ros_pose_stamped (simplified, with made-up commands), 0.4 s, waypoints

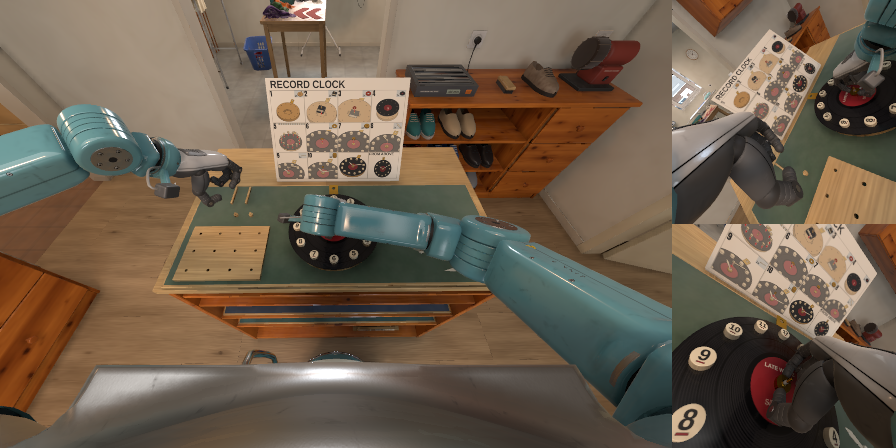R 470 4 35, 1 0 -100, 93 -38 1, 10, tips 17 29 107, 19 64 109, 6 44 63. L 466 246 176, 0 0 -100, -87 49 0, 15, tips 17 -26 106, 17 -68 108, 6 -44 74. Base. Head 0 55. Camera 121 0 551, 57 0 -82, 0 -100 0
right_pose: {position: {x: 0.4703, y: 0.0038, z: 0.0349}, orientation: {x: 0.830, y: 0.558, z: 0.004, w: 0.001}}
right_gripper: {position: 0.0101}
right_thumb: {thumb_x: 0.0170, thumb_y: 0.0292, thumb_z: 0.1066}
right_index: {index_x: 0.0186, index_y: 0.0642, index_z: 0.1086}
right_middle: {middle_x: 0.0061, middle_y: 0.0444, middle_z: 0.0628}
left_pose: {position: {x: 0.4660, y: 0.2463, z: 0.1757}, orientation: {x: 0.507, y: -0.862, z: 0.000, w: 0.000}}
left_gripper: {position: 0.0148}
left_thumb: {thumb_x: 0.0168, thumb_y: -0.0258, thumb_z: 0.1064}
left_index: {index_x: 0.0172, index_y: -0.0676, index_z: 0.1076}
left_middle: {middle_x: 0.0061, middle_y: -0.0436, middle_z: 0.0739}
base: {forward: 0.0000, left: 0.0000, turn_left: 0.000}
head: {pan: -0.001, tilt: 0.959}

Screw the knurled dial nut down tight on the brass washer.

right_pose: {position: {x: 0.4722, y: 0.0034, z: 0.0335}, orientation: {x: 0.588, y: 0.809, z: -0.001, w: -0.001}}
right_gripper: {position: 0.0162}
right_thumb: {thumb_x: 0.0159, thumb_y: 0.0246, thumb_z: 0.1067}
right_index: {index_x: 0.0186, index_y: 0.0681, index_z: 0.1082}
right_middle: {middle_x: 0.0061, middle_y: 0.0444, middle_z: 0.0627}
left_pose: {position: {x: 0.4660, y: 0.2459, z: 0.1759}, orientation: {x: 0.507, y: -0.862, z: 0.000, w: 0.000}}
left_gripper: {position: 0.0152}
left_thumb: {thumb_x: 0.0167, thumb_y: -0.0258, thumb_z: 0.1064}
left_index: {index_x: 0.0171, index_y: -0.0676, index_z: 0.1076}
left_middle: {middle_x: 0.0061, middle_y: -0.0439, middle_z: 0.0738}
base: {forward: 0.0000, left: -0.0001, turn_left: 0.000}
head: {pan: -0.004, tilt: 0.960}
